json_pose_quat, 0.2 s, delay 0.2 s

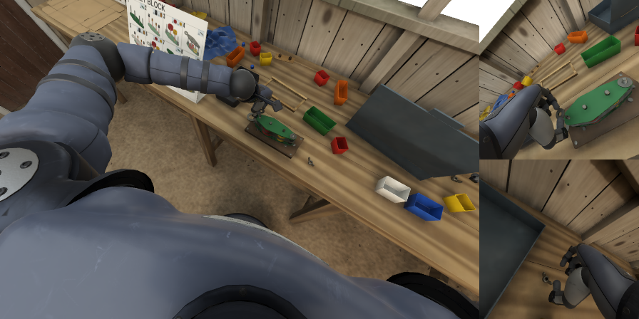R 558 -652 917, 0 0 -100, 84 -54 0, 18, tips 17 24 107, 17 70 108, 6 44 74, -10 40 66, -21 39 60. L 542 92 945, 0 0 -100, -96 28 0, 9, tips 17 -30 107, 18 -63 109, 6 -45 65, -10 -42 57, -22 -41 52. Base. Head 20 66. Camera 106 20 1478, 38 14 -91, 33 -94 0
{"right": {"position": [0.558, -0.652, 0.917], "rotation": [0.002, -0.879, -0.478, 0.001], "gripper": 0.018, "thumb": [0.017, 0.024, 0.107], "index": [0.017, 0.070, 0.108], "middle": [0.006, 0.044, 0.074], "ring": [-0.010, 0.040, 0.066], "little": [-0.021, 0.039, 0.060]}, "left": {"position": [0.542, 0.092, 0.945], "rotation": [0.001, -0.598, 0.801, 0.001], "gripper": 0.009, "thumb": [0.017, -0.030, 0.107], "index": [0.018, -0.063, 0.109], "middle": [0.006, -0.045, 0.065], "ring": [-0.010, -0.042, 0.057], "little": [-0.022, -0.041, 0.052]}, "base": [0.000, 0.000, 0.000], "head": [0.340, 1.150]}

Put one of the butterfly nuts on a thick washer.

{"right": {"position": [0.557, -0.655, 0.876], "rotation": [0.003, -0.880, -0.474, 0.001], "middle": [0.006, 0.044, 0.075], "ring": [-0.010, 0.040, 0.067]}, "left": {"gripper": 0.000, "thumb": [0.017, -0.032, 0.105], "index": [0.019, -0.057, 0.106], "ring": [-0.011, -0.042, 0.058], "little": [-0.021, -0.041, 0.052]}}
